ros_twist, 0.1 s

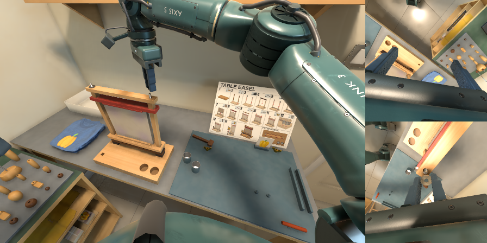R 535 17 401, 0 0 -100, 93 37 0, 22. L 290 300 440, 0 0 -100, 0 100 0, 110. Base. Camera 112 -14 608, 74 -13 -66, -17 -99 0

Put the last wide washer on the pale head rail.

right_twist: {linear: {x: -0.012, y: 0.025, z: -0.027}, angular: {x: 0.00, y: 0.00, z: 0.00}}
right_gripper: {position: 0.021}
left_twist: {linear: {x: 0.000, y: 0.000, z: 0.000}, angular: {x: 0.00, y: 0.00, z: 0.00}}
left_gripper: {position: 0.110}
cmd_vel: {linear: {x: 0.000, y: 0.000}, angular: {z: 0.00}}
